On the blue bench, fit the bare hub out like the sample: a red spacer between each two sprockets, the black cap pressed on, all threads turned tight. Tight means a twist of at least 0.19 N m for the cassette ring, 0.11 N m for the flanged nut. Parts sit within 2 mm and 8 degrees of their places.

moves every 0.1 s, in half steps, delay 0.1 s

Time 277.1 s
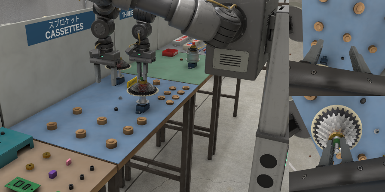C523 R498626596500600500411500546016e529533642 L463613545500600500412500547060e468517490

R500502500
hold
hold
R500496500
R502484500
R500468500500498500500
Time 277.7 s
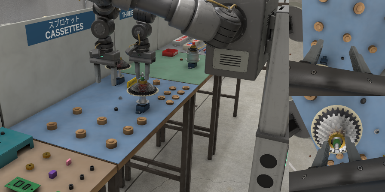C523 R498626596500600500411500546036e529533642 L463614545500600500412500547060e468517490

R500456502500488500500e508462498
R497452505500474500500e509456496
R490450512500450500500e514448499
R482454522500428500500
R472476533500416500500
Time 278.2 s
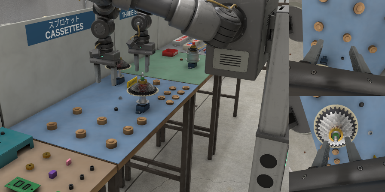C523 R497618596500600500406500535036e532524642 L463614545500600500412500547060e468517490

R466500540500410500500
R464522543500410500500
R466534540500410500497
R469542537500412500500e494508491
R471544535500410500500
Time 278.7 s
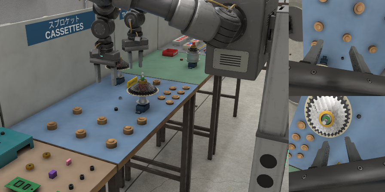C523 R489617606500600500410500457036e533521642 L463614546500600500412500547060e468517490

R472544533500412502500
R472546533500412502500e489530494
R474548532500410502500e488542501
R474548532500410500500e490554508
R476548530500412500500e489558506
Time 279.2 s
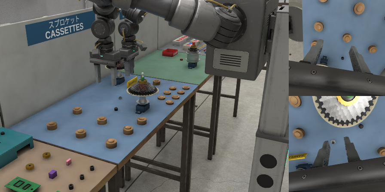C523 R482628614500600500466500406033e530527640 L463613545500600500412500547060e468517490

R476550530500412500500e491558504
R475550528500410502500e492556502
R475552528500410502500e492556500
R477552527500410500500e490558494
R479552527500412500500e494560489
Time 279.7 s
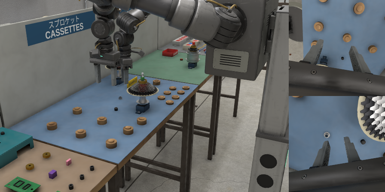C523 R476641622500600500541500409033e528541640 L463613545500600500412500547060e468517490

R479554525500412500500e496562482
R479552525500412502500e494562483
R482548520500422502500e493560479
R485542518500436502500e495550479
R492532508500462500500e497538476
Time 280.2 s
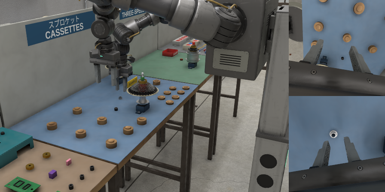C523 R471654628500600500592500460033e526557636 L463614545500600500412500547060e468517490

R497522505500484500500
R500512500
hold
hold
hold
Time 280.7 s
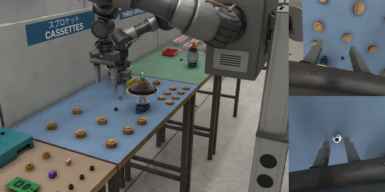C523 R469659629500600500597500476033e526562633 L463614545500600500412500547060e468517490

R500514500500504500500
R500526500502506500500
R502526498502506500500
R500512500
R500504500
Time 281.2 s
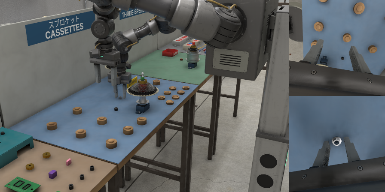C523 R469663629500600501596500473033e526566630 L463614545500600500412500547060e468517490

R502502500
hold
hold
hold
R500500500500500500467
hold
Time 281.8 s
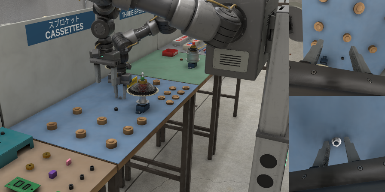C523 R470664629500600501596500473033e526566630 L463614545500600500412500547060e468517490

hold
hold
hold
hold
R500488500
R502468498
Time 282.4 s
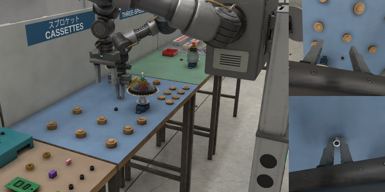C523 R470664629500600501596500473014e526566630 L463614545500600500412500547060e468517490

R505450495500496500500
R512440487498488500500
R518438482498478500500
R523440476500470500500
R525442472500464500500
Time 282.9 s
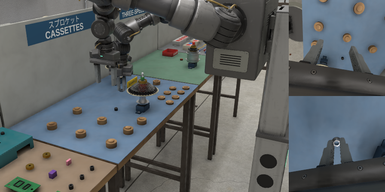C523 R472651626499600500599501483014e527555638 L463614546500600500412500547060e468517490

R526444470500462498500
R526444470500460498500
R528446469500460498500
R528446467500460500500
R530448467500462500500
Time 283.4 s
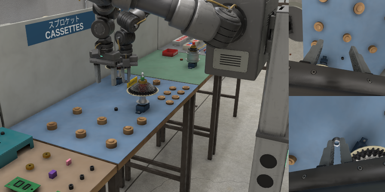C523 R478637619500600500599500517014e528541642 L463614545500600500412500547060e468517490

R530448467500462498500
R529448465500462498500
R529450465500462498500
R531452464500462500500
R533452464500460500500
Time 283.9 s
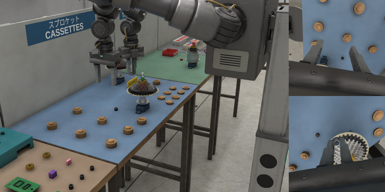C523 R485625611500600500589500545014e531528642 L463614545500600500412500547060e468517490

R533452462500460500500
R534456460500460498500
R534460458500462498500
R534468460500468498500
R531484464500480500500
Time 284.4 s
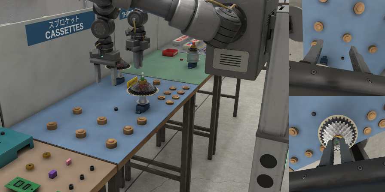C523 R494613600500600500566500575014e533517640 L463614545500600500412500547060e468517490

R525500474
R513512487
R503514495
R500510500
hold
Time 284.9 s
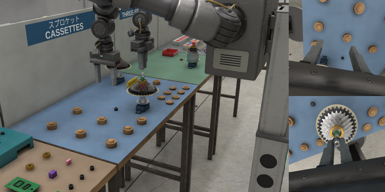C523 R498614596500600500562500579014e533515638 L463614546500600500412500547060e468517490

hold
hold
R502510500
R500520500
R500520500
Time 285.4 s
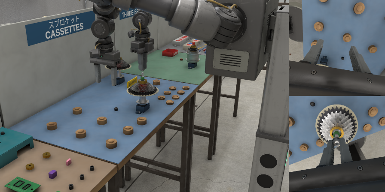C523 R498615596500600500562500578014e533516638 L463613545500600500412500547060e468517490

R500512500
R500508498
R502506498
R500504500
hold
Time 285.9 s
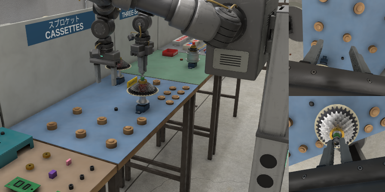C523 R498618595500600500562500579014e532519638 L463614545500600500412500547060e468517490

hold
hold
hold
R502508500
R502516500
R502518500
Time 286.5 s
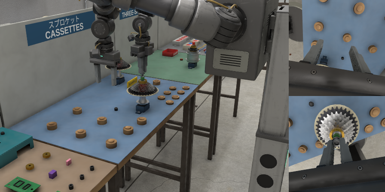C523 R498619596500600500562500578014e532519638 L463613545500600500412500547060e468517490

R500510500
R500506500
R500504500500506500500
R500504500500546500500
R500504500500590500500
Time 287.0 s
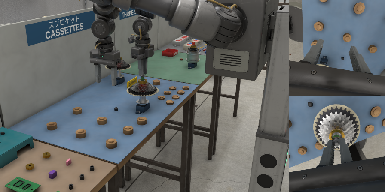C523 R498621596500600500565500576014e531521638 L463613545500600500412500547060e468517490

R500504500500618500500
R498502500498626500500
R498502500498626500500
R498502500500626500500
R498502500500626500500e497518503
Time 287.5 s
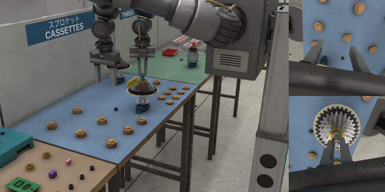C523 R498621596500600500599500486014e531527641 L463614545500600500412500547060e468517490

R498502500500624500500e500502502
R500502502500626500500
R500502502500624500500e500500500
R500502502500622500500
R500502502500622500500e499496494
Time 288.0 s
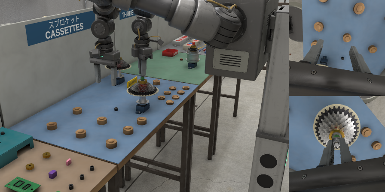C523 R498621596500600500535500406014e530529642 L463613545500600500412500547060e468517490

R500502502500624500500e500500500
R500502502500624500500e502492498
R500502502500624500500e500500500
R502502502500624500500e500502502
R502502502500626500500e500500500
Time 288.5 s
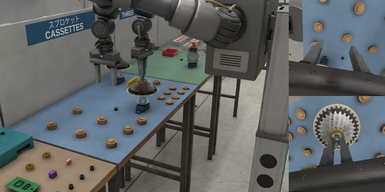C523 R498621596500600500436500423014e531529642 L463613545500600500412500547060e468517490

R502502500500624500500
R502502500500624500500e499498496
R502502500500624500500
R502502500500624500500e499496496
R502502500500626500500e500500498
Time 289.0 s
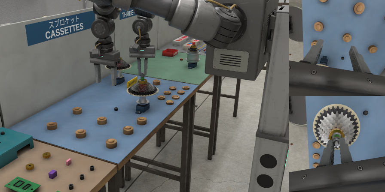C523 R498621596499600500402499519014e531529642 L463614545500600500412500547060e468517490

R502502500500624500500e500498498
R502502500500624500500e500500500
R502502498500624500500
R502502498500616500500
R500502500498576500500
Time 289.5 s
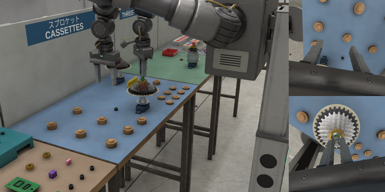C523 R498621596500600501470499595014e530529642 L463614545500600500412500547060e468517490

R500502500498532500500
hold
hold
hold
R500502500500498500510
hold
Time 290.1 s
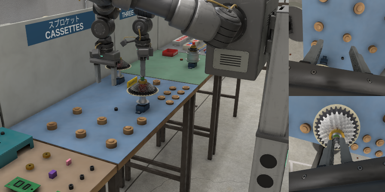C523 R498621596500600500493500600014e530532643 L463614545500600500412500547060e468517490

hold
hold
R500498500500474500500e501488496
R500498500500428500500
R500498500500390500500
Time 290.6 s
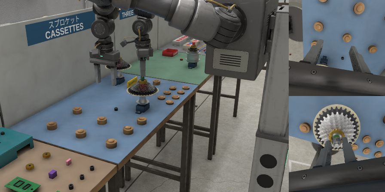C523 R498622596500600500491500600024e530531643 L463614545500600500412500547060e468517490

R500500500500376500500e502474489
R500500502500374500500
R500500502500374500500
R500498502500372500500e505468487
R500500500500374500500
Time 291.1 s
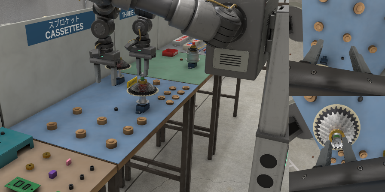C523 R498622596500600500409500542024e531525641 L463614545500600500412500547060e468517490

R500498500500374500500
R500500498500374500500e504470479
R498500500500372500500
R498500500500374500500
R500498500500372500500
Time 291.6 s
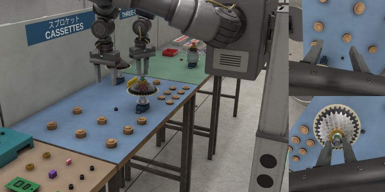C523 R498622596500600500421500439024e532518636 L463614545500600500412500547060e468517490

R500498500500372500500
R500500498500374500500e502488489
R502500498500376500500e500500498
R502500500500374500500
R500500500500372500500e499504504
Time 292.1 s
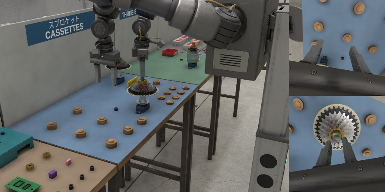C523 R498622596500600500518500402024e532514632 L463613545500600500412500547060e468517490

R500500500500372500500
R502500500500374500500e499504504
R502500500500374500500
R502500500500374500500e501502504
R500500500500374500500e500500500
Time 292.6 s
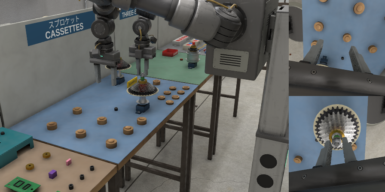C523 R498622596500600500596500471024e532514632 L463614545500600500412500547060e468517490

R502500500500372500500e499506504
R502500500500400500476
R502500500500446500500
R500498500500482500500
hold
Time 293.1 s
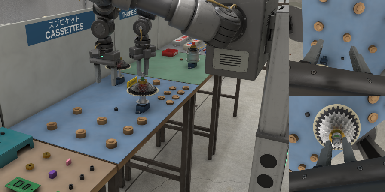C523 R498622596500600500583500555016e532514632 L463614546500600500412500547060e468517490

hold
hold
R500500500500528500500
R500500500500574500500
R498500500500612500500
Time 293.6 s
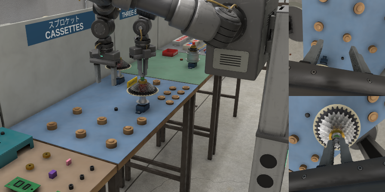C523 R498622596500600500589500546014e532514632 L463614545500600500412500547060e468517490

R498500500500626500500
R498500500500626500500
R498500500500628500500
R498500502500630500500
R500500502500630500500e498526517
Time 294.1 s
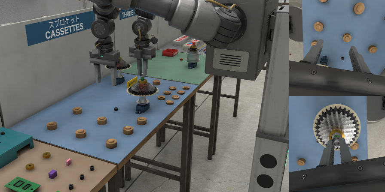C523 R498622596500600500588500453014e531521637 L463614545500600500412500547060e468517490

R500500502500628502500
R500500502500628502500
R500500502500628500500
R500500502500628500500e498522511
R502500502500628500500e501504504
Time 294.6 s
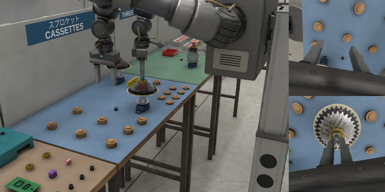C523 R498622596500600500487500401014e530528641 L463614545500600500412500547060e468517490

R502500502500630500500
R502500502500630500500e500500502
R502500500500630500500e500498500
R502500500500628500500e502490498
R502500500500630500500e502494500
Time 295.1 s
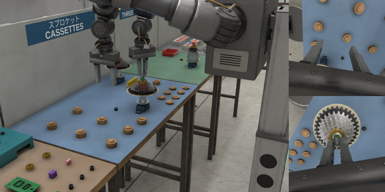C523 R498622596500600500405500468014e530529642 L463614546500600500412500547060e468517490

R502500500500630500500
R502500500500628500500e500500500
R502500498500628500500
R502500498500628500500e499494496
R502500498500628500500
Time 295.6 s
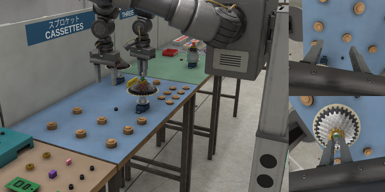C523 R498622596500600500429500570014e530530642 L463613546500600500412500547060e468517490

R500500498500628500500e498510502
R500500498500602500500
R500500500500556500500
R500500500500518500500
hold
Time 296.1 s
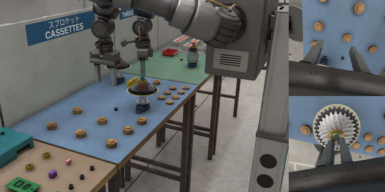C523 R498622596500600500500500600014e530532643 L463614546500600500412500547060e468517490

hold
R500500500500500500510
hold
hold
hold
R500498500500492500500
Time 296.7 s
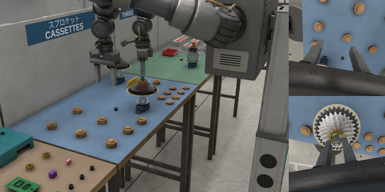C523 R498622596500600500501500600024e530532643 L463614545500600500412500547060e468517490

R500498500500452500500
R500500500500406500500e503478493
R502500502500380500500
R500500502500374500500
R500498500500374500500e504470489
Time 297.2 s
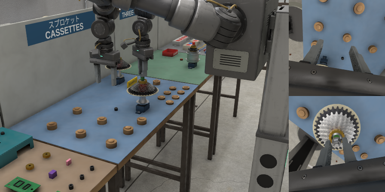C523 R498622596500600500441500581024e530529642 L463614545500600500412500547060e468517490

R500500500500372500500
R498498502500372500500
R500500500500374500500e503474485
R500500500500374500500
R500500500500374500500e504470479
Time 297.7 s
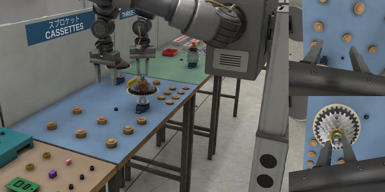C523 R498622596500600500401500485024e531522639 L463614546500600500412500547060e468517490

R498500500500374500500
R498498500500374500500
R500498498500374500500
R500498500500372500500e503484487
R500500500500372500500
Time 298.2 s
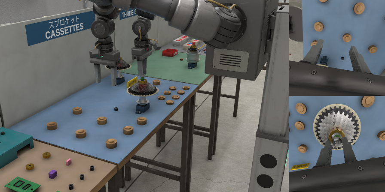C523 R498622596500600500467500406024e532516634 L463614545500600500412500547060e468517490

R500500500500372500500e500500500
R502500498500374500500
R502500500500374500500e499504504
R502500500500374500500e498504502
R502500500500374500500e499504504
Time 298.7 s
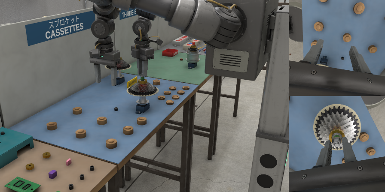C523 R498622596500600501569500427024e532514632 L463614545500600500412500547060e468517490

R500500498500372500500e500498498
R500500498500372500500e502496498
R502500500500374500500e502498498
R502500500500382500476e500500502
R502498502500422500500
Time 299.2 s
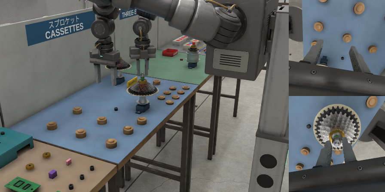C523 R498622595500600500596500527024e532514632 L463614545500600500412500547060e468517490

R500500502500466498500
hold
R500500500
hold
R500500500500508500500
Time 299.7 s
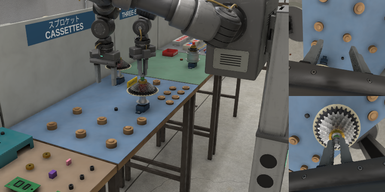C523 R498622596500600500587500550014e532514632 L463614545500600500412500547060e468517490

R500500500500548500500
R500500500500594500500
R498500500500620500500
R498500500500626500500
R498500500500628500500
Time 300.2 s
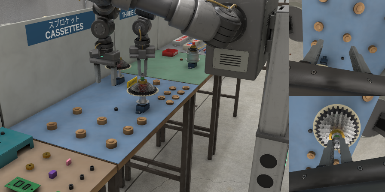C523 R498622596500600500600500500014e532517635 L463614545500600500412500547060e468517490

R498500500500628500500
R500500502500626500500
R500500502500628500500e499522515
R500500502500628500500
R500500502500626500500
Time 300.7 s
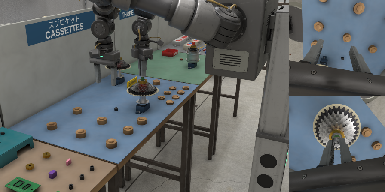C523 R498622596500600500536500407014e531525640 L463614545500600500412500547060e468517490

R500500502500628500500
R500500502500626500500e497520507
R502500502500626500500e500500500
R502500502500626500500e500498498
R502500502500626500500e499496496
